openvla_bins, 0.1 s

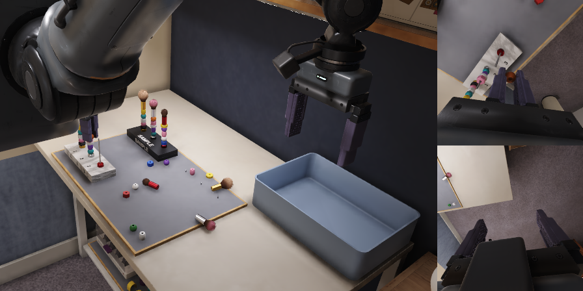R 153 -6 656, -7 87 49, 62 43 -65, 94. L -382 -31 1282, -7 87 49, -37 44 -82, 19. Base. Camera 792, 7 -87 -49

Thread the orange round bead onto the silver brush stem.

128 128 128 128 128 128 255 123 117 140 128 128 128 42 128 128 128
